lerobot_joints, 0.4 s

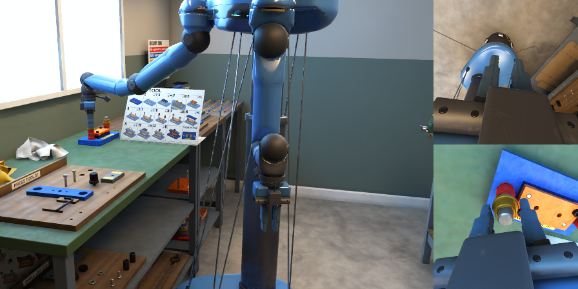R joints 67 51 45 0 -96 -48, 324 -790 949, 0 0 -100, -32 -95 0, 39. L joints 51 -7 120 0 -113 9, 269 450 878, 0 1 -100, 87 -50 0, 21. Torso joints 712. Base. Camera 1019 1218 1376, -57 -78 -24, -81 59 2
{"right_j1.pos": 66.9, "right_j2.pos": 50.8, "right_j3.pos": 45.4, "right_j4.pos": -0.3, "right_j5.pos": -96.2, "right_j6.pos": -48.4, "right_grip.pos": 42, "left_j1.pos": 51.1, "left_j2.pos": -6.9, "left_j3.pos": 120.0, "left_j4.pos": 0.0, "left_j5.pos": -112.7, "left_j6.pos": 8.8, "left_grip.pos": 22, "t1.pos": 711.6, "forward.pos": 0.0, "left.pos": 0.0, "turn_left.pos": 0.0}

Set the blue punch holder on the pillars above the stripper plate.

{"right_j1.pos": 65.7, "right_j2.pos": 47.8, "right_j3.pos": 58.9, "right_j4.pos": 0.2, "right_j5.pos": -105.5, "right_j6.pos": -46.0, "right_grip.pos": 42, "left_j1.pos": 51.2, "left_j2.pos": -6.8, "left_j3.pos": 119.9, "left_j4.pos": 0.0, "left_j5.pos": -112.7, "left_j6.pos": 8.8, "left_grip.pos": 22, "t1.pos": 711.6, "forward.pos": 0.1, "left.pos": 0.0, "turn_left.pos": 0.0}
